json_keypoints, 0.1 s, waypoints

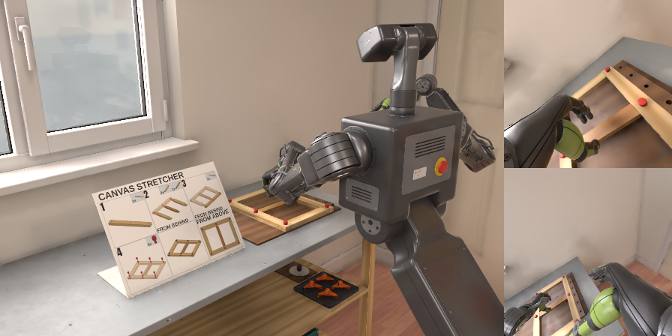R 419 -354 353, 35 71 -61, 80 -57 -21, 96, tips 15 -12 123, 21 106 124, 4 106 125, -13 107 122, -28 104 102. L 618 -71 65, 0 1 -100, -99 -12 -1, 38, tips 15 -20 124, 24 -73 126, 6 -73 125, -10 -40 66, -22 -39 59. Base. Camera -727 995 712, 78 -55 -30, -58 -81 -2
{"right": {"points": [377.3, -439.8, 426.4, 373.0, -321.5, 365.1, 465.4, -387.4, 341.1], "thumb": [14.9, -12.0, 123.1], "index": [21.1, 105.6, 124.2], "middle": [3.9, 106.3, 125.3], "ring": [-12.6, 106.7, 121.6], "little": [-28.2, 104.4, 102.2]}, "left": {"points": [617.5, -72.2, 184.6, 589.2, -74.6, 64.5, 646.9, -67.9, 64.8], "thumb": [14.7, -19.9, 124.1], "index": [23.7, -73.0, 125.5], "middle": [6.2, -73.2, 125.0], "ring": [-10.0, -40.0, 65.9], "little": [-21.7, -38.9, 59.3]}, "base": [0.0, 0.0, 0.000]}

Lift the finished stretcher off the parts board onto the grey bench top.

{"right": {"points": [377.9, -439.2, 426.4, 373.6, -321.0, 365.0, 466.0, -386.9, 341.2]}, "left": {"points": [618.9, -78.1, 156.1, 590.2, -80.5, 36.0, 648.7, -73.7, 36.3], "thumb": [14.6, -20.0, 124.1], "index": [23.9, -73.4, 125.6], "middle": [6.1, -73.2, 125.0], "ring": [-10.0, -40.1, 65.9], "little": [-21.3, -39.0, 59.2]}, "base": [-0.1, 0.1, 0.000]}
